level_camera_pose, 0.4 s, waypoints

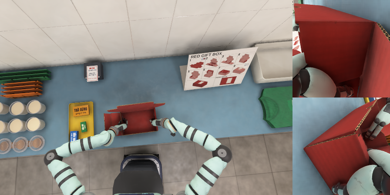R 63 1169 97, 3 93 36, -99 7 -8, 3, tips 10 36 103, 22 51 103, 3 52 103. L -168 1163 95, -13 74 66, -99 -7 -12, 0, tips 14 -34 104, 19 -43 105, 4 -42 105. Base. Camera 1990, 0 98 21, 100 0 0
R516792274503593536401507492003t500500500i500500500m500500500 L458791274487574566401493488000t500500500i500500500m500500500 B500500500

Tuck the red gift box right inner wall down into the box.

R516795274514592537402517495000t508536475i495482492m501491496 L458792274487574566401493488000t504472485i497515492m501516489 B499500500
